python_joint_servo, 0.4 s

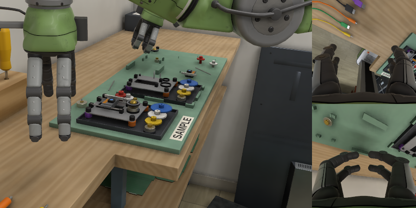R joints 7 -2 40 76 151 123 16, 570 -197 71, 28 19 -94, -49 87 3, 19, tips 18 -18 131, 18 17 131, -18 18 131, -18 -17 131. L joints 30 -18 86 47 116 153 -154, 434 403 143, 0 0 -100, 51 -86 0, 126, tips 18 74 147, 18 -74 147, -18 -74 147, -18 74 147. Torso joints 745. Base. Camera 120 814 374, 32 -86 -40, -92 -38 6
right.servo_j([0.116, -0.030, 0.699, 1.334, 2.630, 2.144, 0.273])
right.gripper.move(0.019)
right.move_thumb(0.018, -0.018, 0.131)
right.move_index(0.018, 0.017, 0.131)
right.move_middle(-0.018, 0.018, 0.131)
right.move_ring(-0.018, -0.017, 0.131)
left.servo_j([0.530, -0.321, 1.499, 0.826, 2.017, 2.675, -2.690])
left.gripper.move(0.126)
left.move_thumb(0.018, 0.074, 0.147)
left.move_index(0.018, -0.074, 0.147)
left.move_middle(-0.018, -0.074, 0.147)
left.move_ring(-0.018, 0.074, 0.147)
torso.move(0.745)
base.move(0.000, 0.000, 0.000)

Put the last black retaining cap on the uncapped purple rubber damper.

right.servo_j([0.202, 0.038, 0.658, 1.299, 2.580, 2.096, 0.477])
